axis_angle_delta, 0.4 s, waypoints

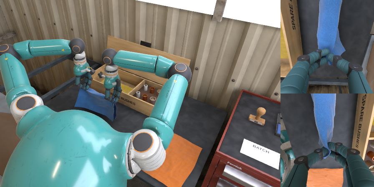R 394 44 141, -1 0 -100, 98 -21 -1, 0, tips 0 -6 143, 12 7 145, -12 7 146. L 433 232 140, 0 -1 -100, -98 21 0, 0, tips 0 9 143, 12 -3 146, -12 -5 144. Base. Camera -280 -339 789, 74 27 -62, 36 -93 2

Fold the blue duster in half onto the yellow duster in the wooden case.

right position: 5.4 3.7 -0.1; rotation: 0.64 -0.77 0.01 0.3; thumb: 0.0 0.8 -0.3; index: 0.0 -0.7 -0.3; middle: 0.0 -0.8 -0.3
left position: 5.2 3.7 -0.2; rotation: 0.93 -0.35 0.09 0.4; gripper: 0.1; thumb: 0.0 -0.7 -0.3; index: 0.0 0.7 -0.4; middle: 0.0 0.4 -0.2
base: 0.0 0.0 0.0
